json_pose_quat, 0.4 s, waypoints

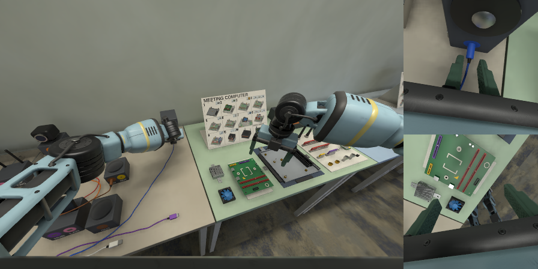R 450 -248 197, 1 0 -100, -49 -87 0, 106. L 697 168 69, 62 17 -77, 27 -96 1, 24. Base. Head 0 40. Camera 112 0 591, 76 0 -64, 0 -100 0
{"right": {"position": [0.450, -0.248, 0.197], "rotation": [0.001, -0.967, 0.254, -0.003], "gripper": 0.106}, "left": {"position": [0.697, 0.168, 0.069], "rotation": [0.044, -0.931, -0.130, -0.338], "gripper": 0.024}, "base": [0.000, 0.000, 0.000], "head": [0.001, 0.701]}

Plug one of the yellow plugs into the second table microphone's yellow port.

{"right": {"position": [0.443, -0.248, 0.203], "rotation": [0.001, -0.967, 0.254, -0.001]}, "left": {"position": [0.586, 0.169, 0.163], "rotation": [-0.020, -0.959, 0.052, -0.279]}}
